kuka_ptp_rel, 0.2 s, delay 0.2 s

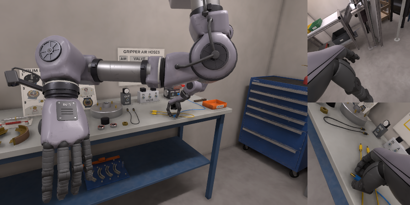R joints -54 13 74 -123 -17 159, 8 -313 875, -2 1 -100, 89 -45 -2, 23, tips 15 28 124, 22 66 125, 5 66 125, -11 40 66, -27 38 59. L joints -16 16 105 -13 -102 131, 285 451 1049, 21 0 -98, 58 -80 13, 96, tips 15 12 123, 26 -105 124, 5 -106 125, -16 -106 122, -40 -102 103. Torso joints 759. Base. Camera 79 724 1281, 5 -95 -30, -100 -6 3

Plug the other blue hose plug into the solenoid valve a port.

R: PTP_REL {A1 -0.05, A2 0.24, A3 -0.10, A4 -0.29, A5 -0.04, A6 0.54}
